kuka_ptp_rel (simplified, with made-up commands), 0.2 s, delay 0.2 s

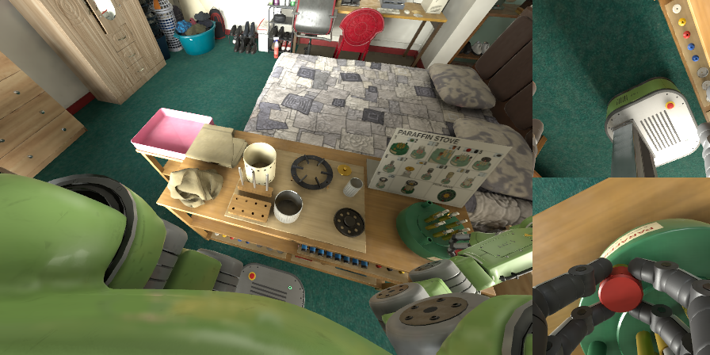R joints 54 21 33 52 131 133 9, 385 -620 103, 0 0 -100, 38 92 0, 11, tips 19 -14 146, 18 13 145, -18 13 145, -18 -13 145. L joints 90 -26 50 84 53 -138 113, 84 526 60, 0 0 -100, 87 -50 0, 126, tips 18 74 147, 18 -74 147, -18 -74 147, -18 74 147. Torso joints 754. Base. Camera 99 16 787, 51 14 -85, 26 -97 0

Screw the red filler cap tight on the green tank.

R: PTP_REL {A1 -0.01, A2 -0.30, A3 1.78, A4 -2.23, A5 0.71, A6 -1.10, A7 -15.09}
R: GRIP(30.0)
R: SET_thumb({thumb_x 0.1, thumb_y -1.2, thumb_z 0.2})
R: SET_middle({middle_x 0.0, middle_y 1.9, middle_z 0.1})
R: SET_ring({ring_x 0.0, ring_y -2.0, ring_z 0.2})
L: PTP_REL {A1 -0.11, A2 -0.06, A3 0.03, A4 0.05, A5 -0.03, A6 -0.01, A7 0.10}
